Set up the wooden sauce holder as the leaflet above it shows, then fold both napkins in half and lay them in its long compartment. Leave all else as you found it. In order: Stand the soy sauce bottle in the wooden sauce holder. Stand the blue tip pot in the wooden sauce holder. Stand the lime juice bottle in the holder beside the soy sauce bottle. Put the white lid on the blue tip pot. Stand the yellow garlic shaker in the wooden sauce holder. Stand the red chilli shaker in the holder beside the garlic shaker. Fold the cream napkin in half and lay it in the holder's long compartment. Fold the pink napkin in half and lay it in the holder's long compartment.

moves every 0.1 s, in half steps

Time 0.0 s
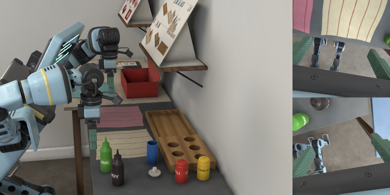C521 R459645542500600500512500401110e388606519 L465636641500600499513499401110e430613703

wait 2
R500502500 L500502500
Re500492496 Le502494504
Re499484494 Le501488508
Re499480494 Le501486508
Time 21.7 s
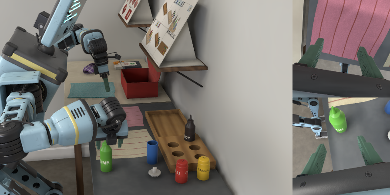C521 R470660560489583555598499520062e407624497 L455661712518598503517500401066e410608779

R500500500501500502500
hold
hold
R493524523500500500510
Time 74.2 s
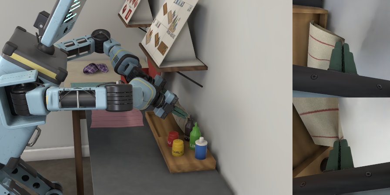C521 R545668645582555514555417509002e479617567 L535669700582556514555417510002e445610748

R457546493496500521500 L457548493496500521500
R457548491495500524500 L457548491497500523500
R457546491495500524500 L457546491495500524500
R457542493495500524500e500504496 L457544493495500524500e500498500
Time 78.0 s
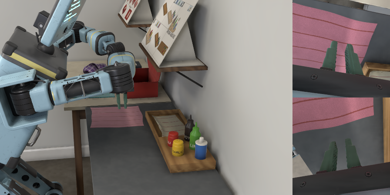C521 R475669673504600500599496512017e477609597 L467670728505600500599495512017e408605779

R464500536500502509500 L466498537499502512500
R480500520 L481500522
R494500505501500502500 L494500507
R500500500
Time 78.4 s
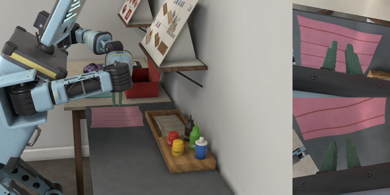C521 R470669678500600500599500511017e476610602 L462670733500600500599500511017e403607781

hold
hold
hold
R502534499500500500533 L501534497500500500533
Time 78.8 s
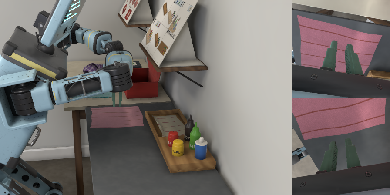C521 R470670678500600500599500512017e476610602 L463670733500600500599500511017e403607781

R501568497 L501568497
R501582497 L499582498e516520497
R503576497e502536505 L500574500
R501564497e501528506 L499562498
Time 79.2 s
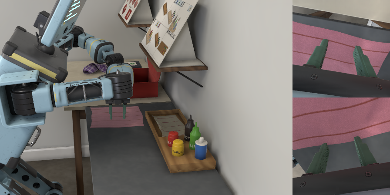C521 R471687678500600500599500512050e477619602 L463687733500600500599501511050e406611781

R499552498 L499552498
R500540500 L500542500
R500532500 L500532500
R500518500 L500518500
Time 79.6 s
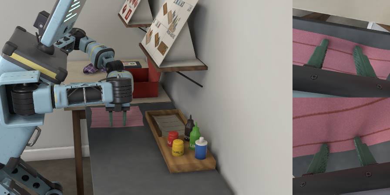C521 R471694678500600500599500511050e477624603 L463694732500600500599500511050e408614781

hold
hold
R500510500499500503490 L500508500501500502490
R500510500499500503490 L500508500501500502490
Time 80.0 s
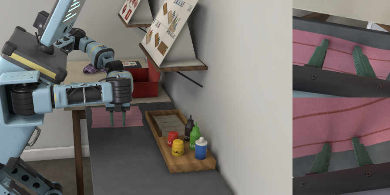C521 R471694678501600500599499511041e477624603 L463694732501600500599499511042e408615781

R497508499499500503490 L500508500499500503490
R497508499499500503490 L498508501498500501490
R497510497499500503490 L496508502500500500490
R495510498499500503490 L496508500501500502490
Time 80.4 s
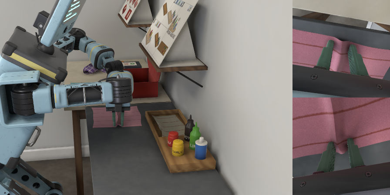C521 R471694678501600500599499511023e477624603 L463694732501600500599499511024e408615781

R495508498499498503490 L498508501501500502490
R497508499499498503490 L501508502499500503490
R497508499501500502492 L498508501499500503490
R497508499501500502493 L498508501500500500493
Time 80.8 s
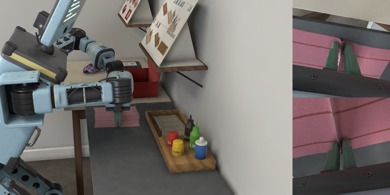C521 R471694678501600501599499512006e477624603 L463694732500600500599500511006e408615781

L496508502500500500494
L496508502
hold
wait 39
R499476498500500496500 L496476502501498497500
